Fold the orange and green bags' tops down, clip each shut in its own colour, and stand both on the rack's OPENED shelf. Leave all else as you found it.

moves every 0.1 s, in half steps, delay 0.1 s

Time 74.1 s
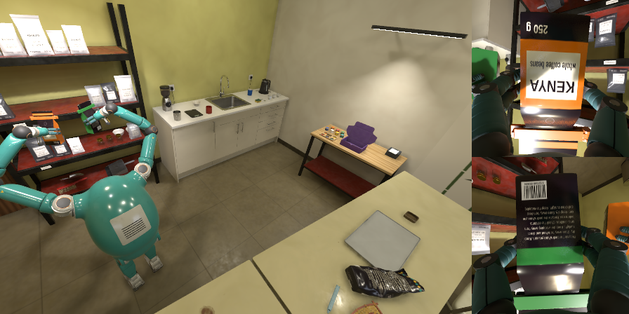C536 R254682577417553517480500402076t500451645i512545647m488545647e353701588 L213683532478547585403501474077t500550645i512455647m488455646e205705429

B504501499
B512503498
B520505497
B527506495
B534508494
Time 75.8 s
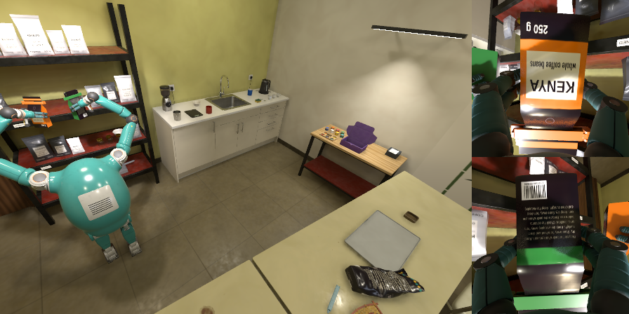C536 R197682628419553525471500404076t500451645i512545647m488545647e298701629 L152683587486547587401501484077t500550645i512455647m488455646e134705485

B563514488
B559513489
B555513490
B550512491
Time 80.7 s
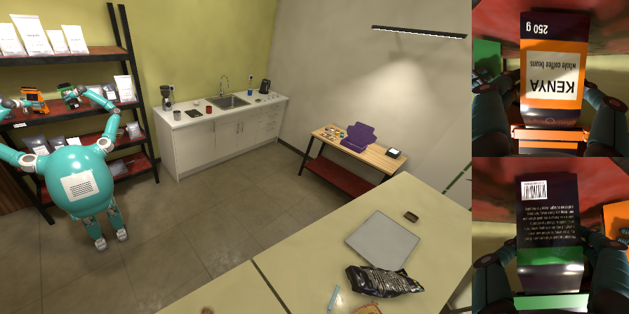C536 R144690684420552530464500407076t500451645i512545647m488545647e248707665 L099690648492534594400500491077t500550645i512455647m488455646e084713534

hold
R501504498 L500504500
R500508500 L500508500
R502506501
L501500498
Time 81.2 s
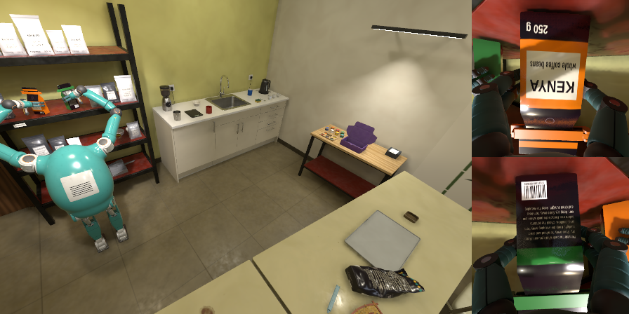C536 R144691684420552530464500407076t500451645i512545647m488545647e248707665 L099691648492534594400500491077t500550645i512455647m488455646e084713534

hold
hold
R501504498 L501504498
R500508500 L501508498
hold
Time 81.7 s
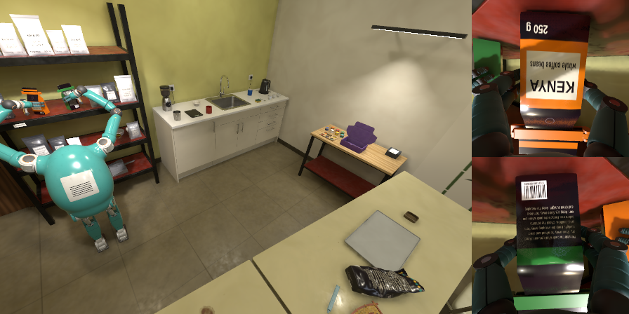C536 R144692684420552530464500407076t500451645i512545647m488545647e249708665 L099692647492534594400500491077t500550645i512455647m488455646e084713534

L500500500
hold
hold
R501504498 L501504498
R501508498 L501508498
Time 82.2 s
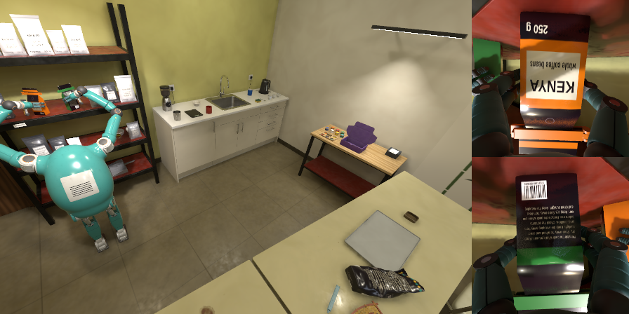C536 R144692684420552530464500407076t500451645i512545647m488545647e249708666 L099692647492534594400500491077t500550645i512455647m488455646e084714533

R502510501 L500510500
R502512501 L500514500
hold
hold
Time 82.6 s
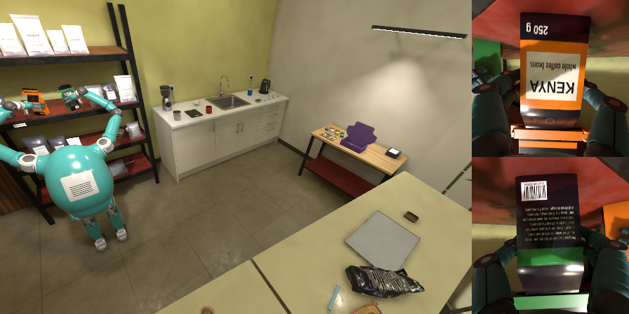C536 R144693683420551531464500407076t500451645i512545647m488545647e250709666 L099693647492533594400500491077t500550645i512455647m488455646e083714533

hold
R497512501t500507500i500495499m500495499 L497512503t500494500i500504500m500505499
Rt500499500i500500501m500500501 Lt500499500i500500501m500500501
R499512502t500498500i500502500m500502500 Lt500502500i500499500m500499500
Rt500498500i500503500m500503500 Lt500503500i500498500m500498500
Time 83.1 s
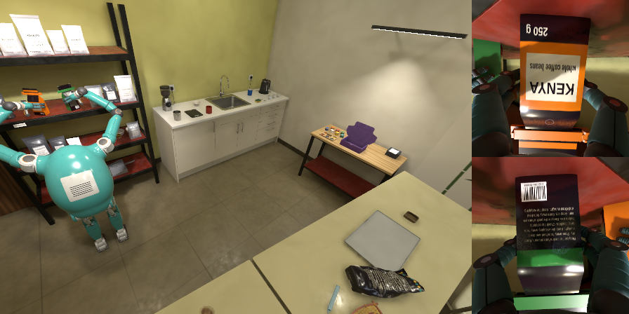C536 R144694683420551531464500407078t500450645i512546647m488545647e250709666 L099694647492533594400500491079t500550645i512454647m488454646e083715533

Rt500497500i500503500m500503500 Lt500503500i500497500m500497500
Rt500493500i500508500m500508500 L500502500t500507500i500492500m500492500
Rt500484500i500516500m500516500 Lt500515500i500483500m500483500
Rt500485501i500518500m500518500 L500500500t500518500i500482500m500480500
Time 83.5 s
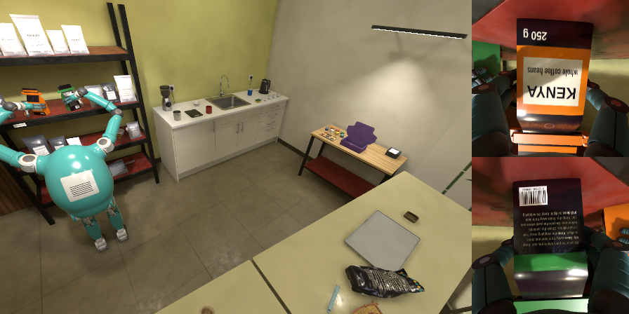C536 R144695684420552530464500407087t500446645i512551647m488550647e250709666 L099695647492534594400500491088t500555645i512450647m488450647e083715533

Ri500514499m500514499 Lt500512500i500486500
Rt500493499
Rt500496499 Lm500499500
Rt500498499 Li500499500
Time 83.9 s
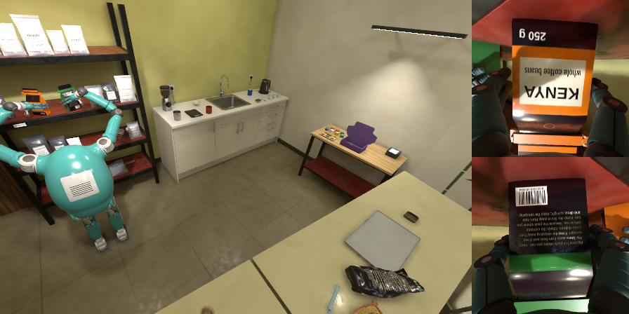C536 R144695684420552530464500407121t500430646i512569647m488568647e250709666 L099695647492534594400500491124t500571646i512431647m488430647e083715533

Ri500501500m500501500
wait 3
Lt500499500
hold
hold
R499502502
hold
